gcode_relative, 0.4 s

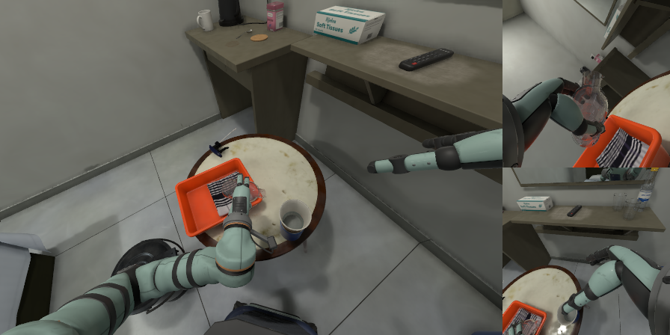R 444 -106 966, 45 53 -71, 57 -79 -22, 81, tips 13 -10 103, 18 89 104, 3 90 105. L 515 132 688, 62 18 -76, -74 -16 -65, 52, tips 14 -6 104, 19 -70 105, 3 -72 105. Camera 295 21 1120, 56 21 -80, 22 -97 -10

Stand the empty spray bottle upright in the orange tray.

T1 G91 G1 X0.1 Y0.4 Z0.0
T2 G91 G1 X1.2 Y86.9 Z-15.7 A-24.5 B4.2 C4.4 S37.1
